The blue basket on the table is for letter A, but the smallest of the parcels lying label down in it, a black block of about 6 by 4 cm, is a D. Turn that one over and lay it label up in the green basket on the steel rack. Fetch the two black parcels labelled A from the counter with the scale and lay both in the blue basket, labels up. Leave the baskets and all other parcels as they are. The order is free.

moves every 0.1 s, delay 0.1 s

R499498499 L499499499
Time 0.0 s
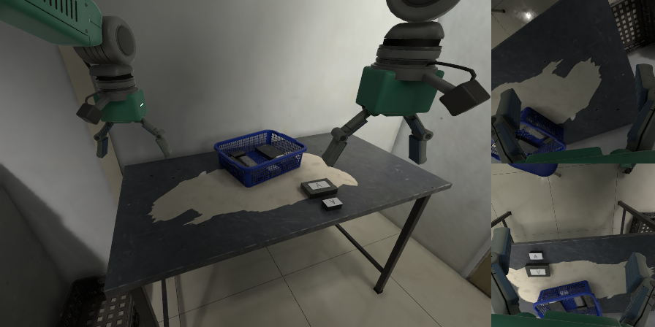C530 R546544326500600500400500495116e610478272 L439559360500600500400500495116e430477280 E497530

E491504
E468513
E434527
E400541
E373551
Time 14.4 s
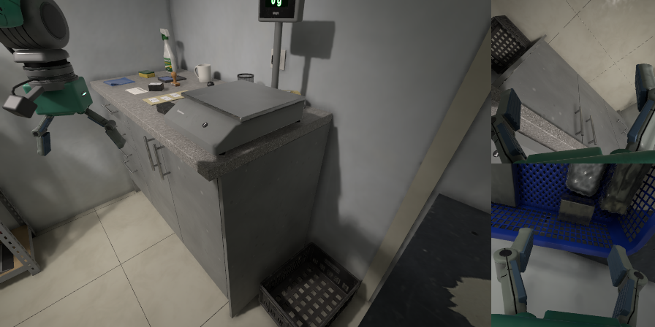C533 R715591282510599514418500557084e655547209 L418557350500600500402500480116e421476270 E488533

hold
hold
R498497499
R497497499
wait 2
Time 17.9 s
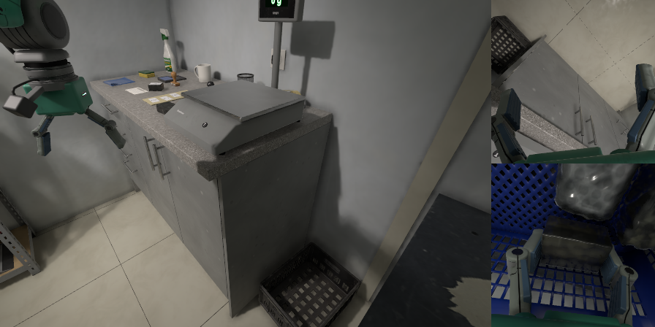C534 R716615285511598514419500558061e655553212 L418558350500600499402500480109e421476270 E488533

R493442490e499486492 L499498498500500500460
R490436492500499501500e499485494 L499498499501500500478
R477441498501498503500e498487493
R463449507502496505500e499491496
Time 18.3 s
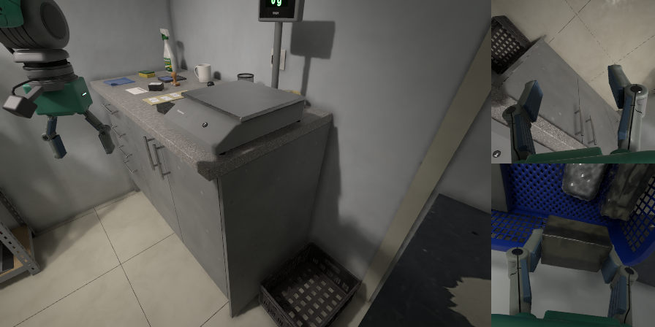C534 R711591283509598515418499557061e654547207 L418558350500600500402500480071e421476270 E488533

R450467517502495508500e500498500
R441481524502494510500
R437489528502493510500
R436490528503493510500
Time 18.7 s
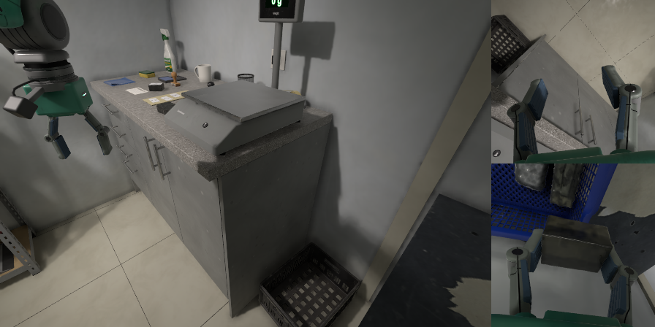C534 R689582292497598518414488550061e654547207 L418558350500600500402500480065e421476270 E488533

R436490528503493511500
R436490528503493511500
R435490528503492511500e505508517
R435490528503493511500
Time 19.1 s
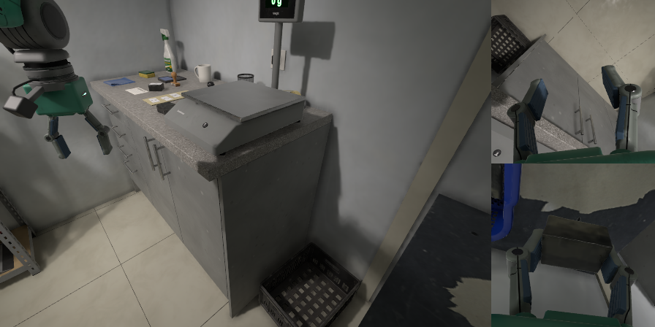C534 R664578303482596521412475541061e656549212 L419558350500600500402500480065e421476270 E488533

R435490527503493511500
R435490526503493511500
R435490525504493511500
R434490523504493511500
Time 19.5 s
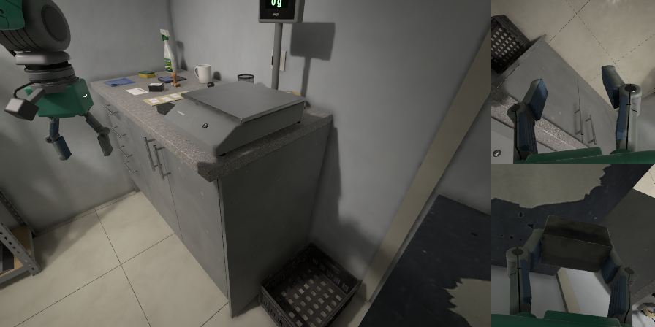C534 R638575314467592522413461531061e658550221 L419558350500600500402500480065e422476270 E488533

R433489522503493511500
R433488520503493511500
R432489519503492511500
R432489517503493511500
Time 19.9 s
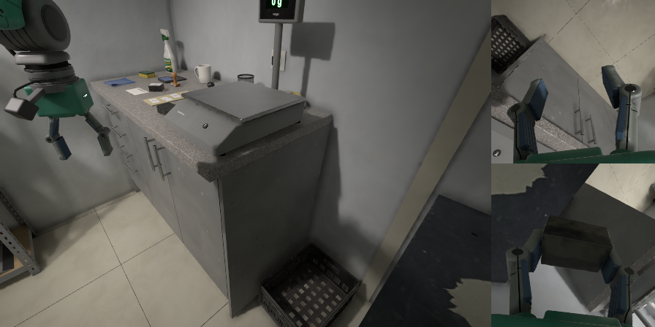C534 R611571323452585522417448521061e660549233 L419558350500600500402500480065e422476269 E488533

R431489515503493511500 L502498497503503498500
R431489513504493511500 L505498495506506496500
R430488511504493511500 L509497493511511494500
R430488510503493511500 L512496490516515492500
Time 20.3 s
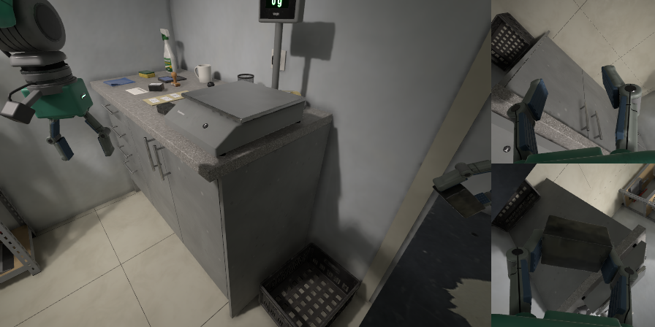C534 R584568329439576520424436510061e659546248 L421558349505600508401506488065e419473265 E488533

R430488508503493511500 L516495488520519490500
R430488506503493511500 L519494487523522489500
R430488505503493510500 L521494486524523488500
R430488504503493510500e483493550 L521494486524523488500
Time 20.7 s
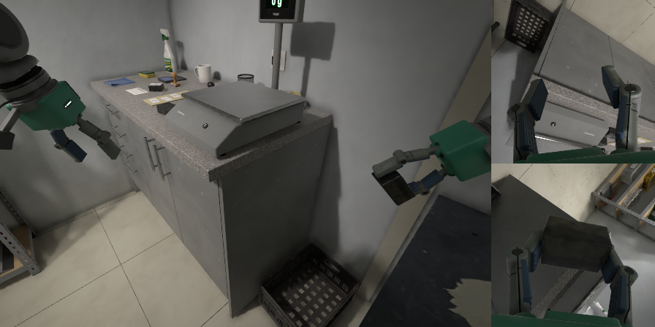C534 R556564332427566515433426500061e655542266 L429557344525591533404519522065e402468252 E488533

R430489502504493511500e479496549 L521494486524523488500
R430489500503493511500e476496549 L521494486524523488500
R430488499503494511500e472494549 L522493485524524488500
R430488500503494511500e466493550 L521494485524524487500
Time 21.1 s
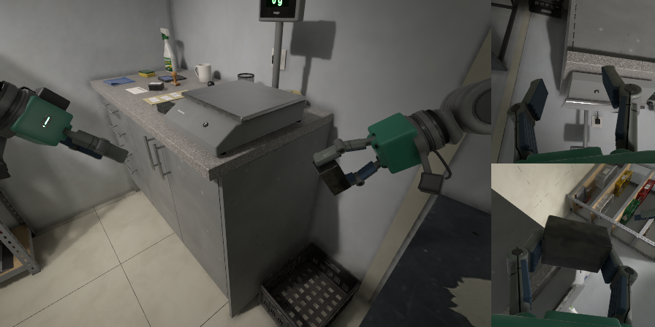C534 R528559333417555510444418491061e646539287 L439554339553570548421519558065e375478244 E488533

R430489500503493511500e463496549 L521495485524524487500
R430489500503493510500e457498549 L520494485524523487500
R431489499503494510500e453499546 L520494485524523488500
R432489499503494510500e451500542 L519494485524523488500e468579510
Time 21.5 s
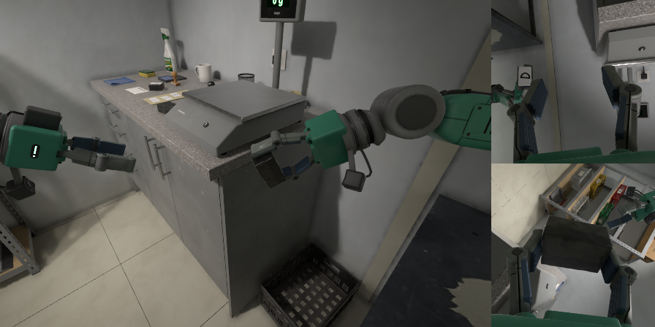C534 R501555334410543504457411482061e630537306 L448551333578542546447506585065e353507245 E488533

R438490499503494510500e452502536 L518496485522521489500e480569511
R447491499502495509500e456504529 L516495487518518490500e489558512
R461492499502497507500e466505520 L512496490514514492500e495544511
R474495499501498504500 L508498493509510494500e499530509
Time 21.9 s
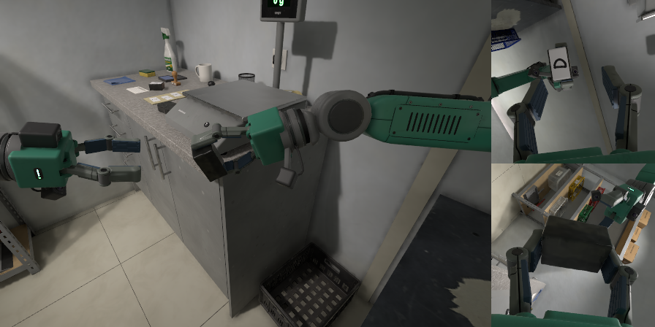C534 R479551333405532498469408477061e614538318 L455550328592520532470487594065e348530248 E488533

R487497499501499502500 L505498496505505497500e500515505
Le501507504
L503498498
hold
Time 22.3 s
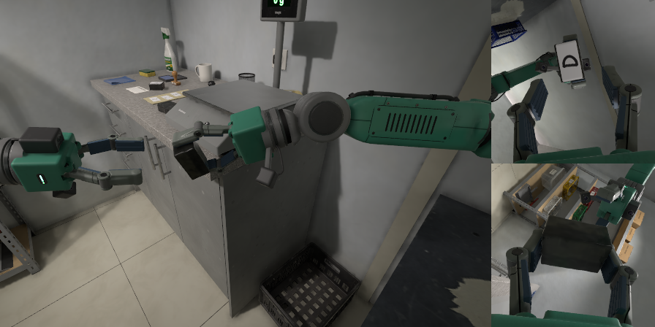C534 R475551333405531497471408476061e610538320 L456550327594516529473483595065e347534249 E488533

hold
hold
R502499499
R503499498 L501498498
hold
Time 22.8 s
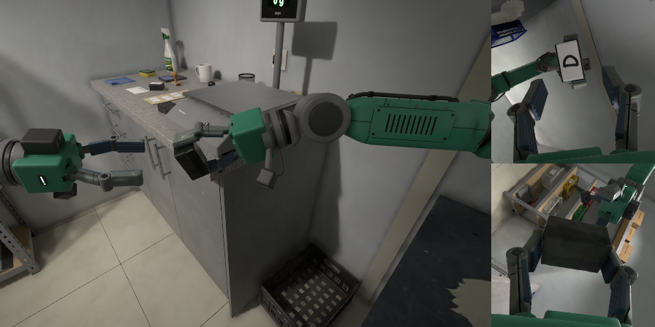C534 R476551334405531497471408476061e611538320 L456550327594516529473483595065e347534249 E488533

hold
hold
L508499501
L517500502500501500500
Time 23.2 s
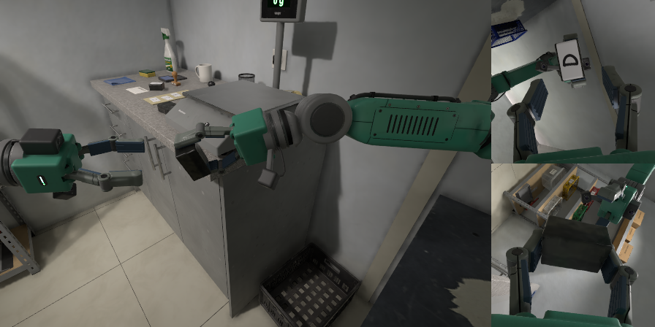C534 R476552333405531497471408476061e611538320 L456550327594516529473483595065e348534250 E488533

L528502505
L535503506
L536503506
L531502505
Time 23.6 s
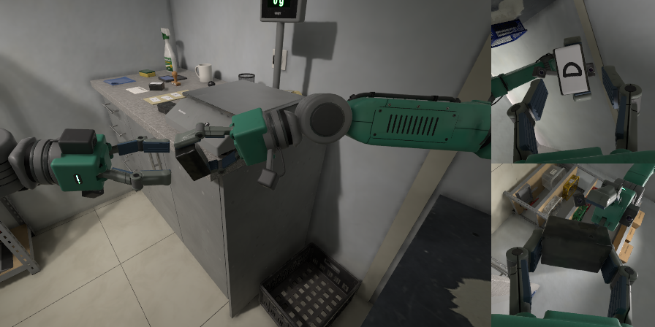C534 R476552333405531497471408476061e611538319 L469551330595517528475484595065e354533260 E488533

L524501505
L518501504
L510500502
hold
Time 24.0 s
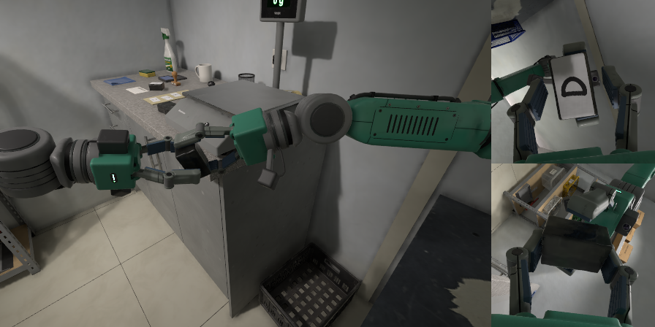C534 R476552333405531497471408476061e611538319 L477552332595517528475484595065e358533266 E488533

hold
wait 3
L499498498
hold
hold
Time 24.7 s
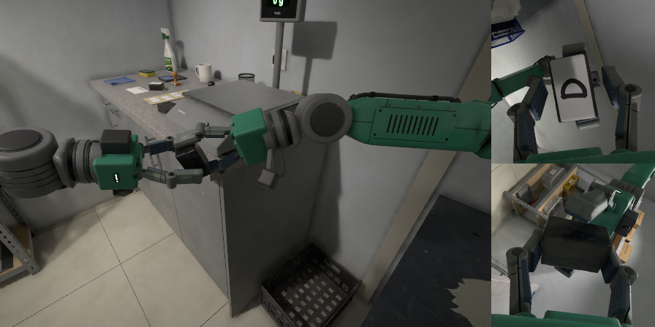C534 R476552333405531497471408476061e611538319 L476552331594516528474483595065e358533266 E488533

L500499499
hold
L500499499500500500469
hold
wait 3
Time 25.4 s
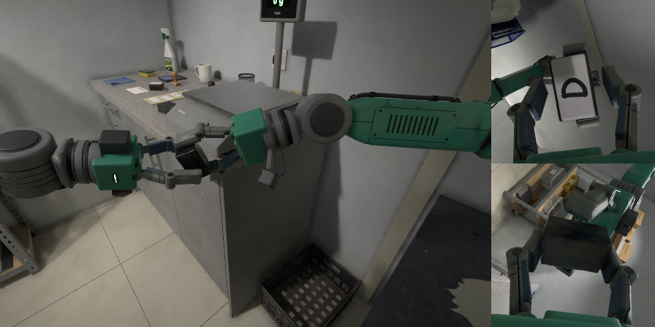C534 R476552333405531497471408476061e611538319 L476552331594516528474484595051e358533266 E488533

R500498499
hold
L500498499500500500492
hold
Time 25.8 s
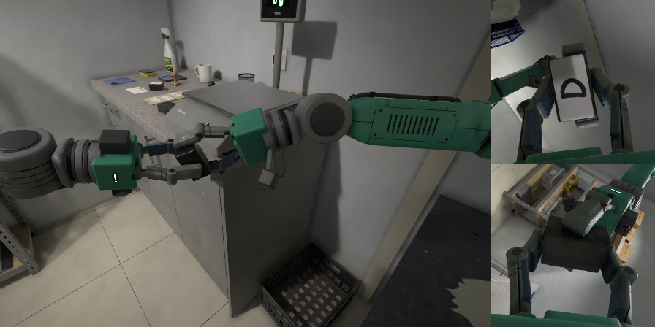C534 R476551333405531497471408476061e611538319 L476552332594516528474484595039e358533266 E488533

hold
R500499499500500500529
hold
hold
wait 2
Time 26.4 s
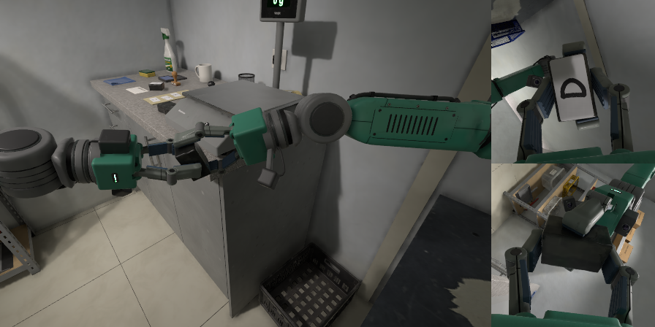C534 R476551333405531497471407476084e611538319 L476552331594517528474484595039e358533266 E488533

hold
R505497498 L497498498
R513494499 L490497495
R525490499 L480494492502501503500
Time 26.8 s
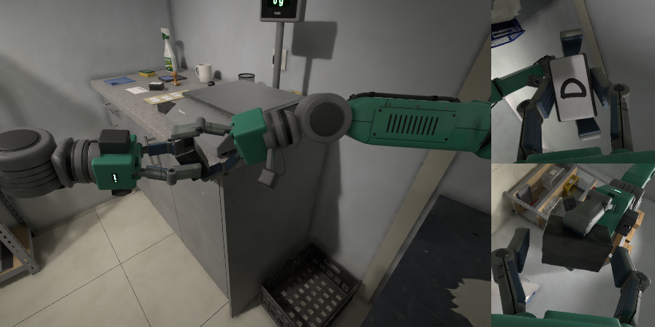C534 R477551333405531497471408476090e613539318 L475552331594516528474484595039e356533264 E488533

R538486499 L471492490505502507500
R544480496503498494500e529499481 L471491490509505513500
R543473491508494483500e517482486 L478491492515507520500
R533469486511490474500 L485492495519509525500
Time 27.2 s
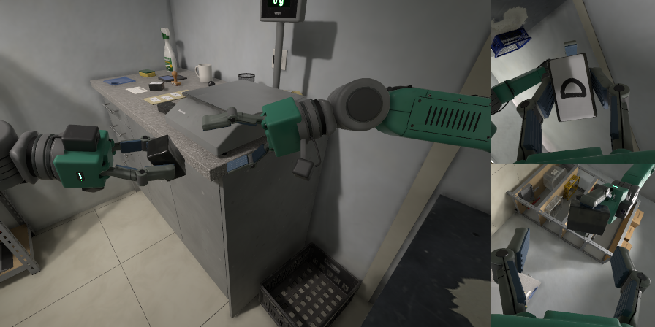C534 R492545333407536497466410473090e624536311 L464549328593526526481472594039e352523255 E488533

R521469484513489470500 L487492496520509527500
R513471483514489468500 L487493497520509528500
R510471482514489467500e464447506 L487492496520509528500
R510471482514489466500e459448504 L487492496520509527500
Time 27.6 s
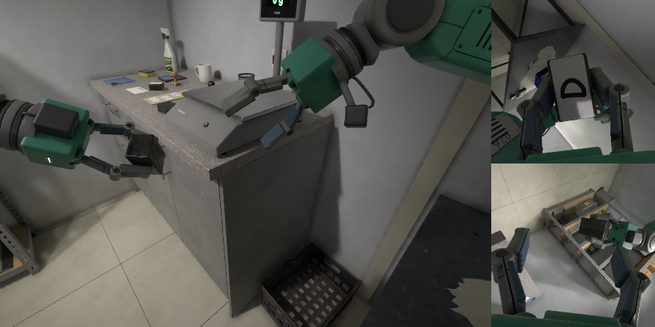C534 R501533327430572494439437451090e616516312 L459547327582552526509444582039e357506251 E488533

R511471482514489466500e456448499 L488492496519509527500
R510472484513489468500e457451495 L487492496519509527500
R510474485512490471500e460457492 L488491496520509527500
R508478488510492477500e467467492 L488491497520509527500
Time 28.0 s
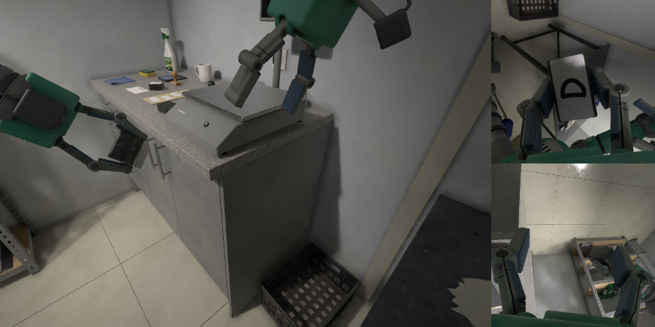C534 R506522320469595502429478433090e600497310 L453544326562571534543433561039e363492245 E488533

R506485491508495483500e476478493 L488491497520509527500
R504491495505497490500 L488491497520509527500
L488491497520509526500
L489491497520509527500
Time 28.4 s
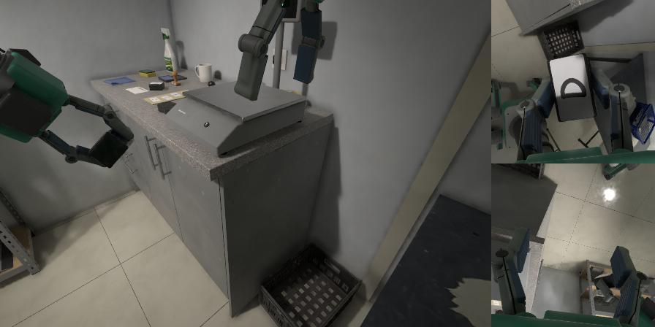C534 R508517317489599509432500427090e594490308 L448541325538578550574442534039e371480237 E488533

R501499499 L489491497519509527500e512484487
R501498499500500500500 L489490497519509527500e499498495
L487490497520509526500e489509501
R499499499 L488491498519509524500e487513504
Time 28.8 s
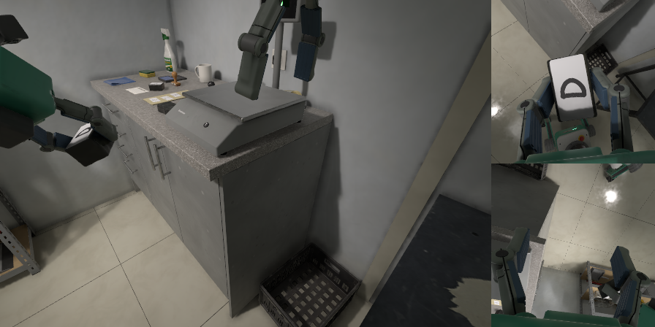C534 R508517318489599509432500427090e593490308 L443538324517572567594468510039e372477233 E488533

L490491498517508522500e492509502
L492492498514506518500e498502499
L495494498510504513500e499501500
L498496498505502507500e497504503
